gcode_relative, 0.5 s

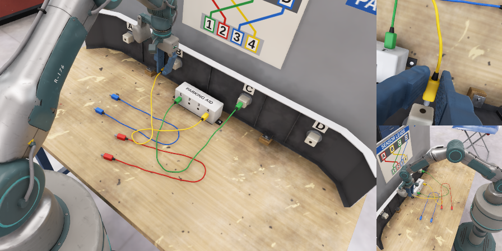R 685 190 940, 1 0 -100, 2 100 0, 15. Base. Camera 27 -359 1594, 57 35 -75, 60 -80 9

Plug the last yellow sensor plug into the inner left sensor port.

G91 G1 X2.6 Y0.0 Z-0.2 A0.2 B0.1 C0.0 S0.0
